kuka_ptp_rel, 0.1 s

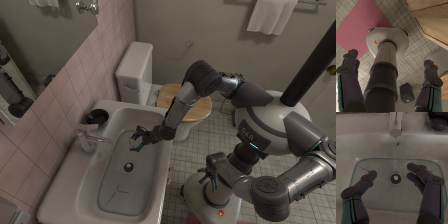R joints 130 -2 -5 110 49 32 74, 423 -281 940, 60 -48 -64, -62 -79 0, 39, tips 0 -26 96, 8 25 97, -8 25 97. L joints 91 -3 54 104 81 55 19, 224 -25 802, 0 0 -100, 0 -100 0, 83, tips 0 50 96, 8 -49 97, -8 -49 97. Torso joints 333. Camera 584 99 1610, -42 -49 -76, -80 60 6

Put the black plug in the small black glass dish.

R: PTP_REL {A1 -0.01, A2 0.00, A3 -0.03, A4 -0.10, A5 0.07, A6 -0.08, A7 -0.09}
R: GRIP(38.8)
L: PTP_REL {A1 0.10, A2 -0.03, A3 -0.07, A4 0.03, A5 0.06, A6 -0.10, A7 0.02}
SET_torso({t1 -8.7})
